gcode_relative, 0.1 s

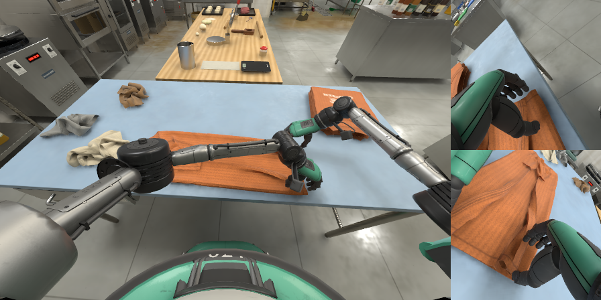R 510 -282 841, -1 1 -100, 10 99 1, 59, tips 14 10 124, 21 84 126, 4 84 126, -13 84 121, -28 87 109. L 334 -260 841, -1 0 -100, 9 100 0, 60, tips 15 -10 124, 22 -84 126, 4 -84 126, -13 -85 122, -28 -87 109. Base. Head 0 48. Camera 112 0 1337, 61 0 -79, 0 -100 0

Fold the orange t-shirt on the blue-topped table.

T1 G91 G1 X-0.2 Y-0.1 Z-5.1 A0.0 B0.0 C0.0 S59.4
T2 G91 G1 X-0.4 Y-0.6 Z-5.1 A0.0 B0.0 C0.0 S59.8
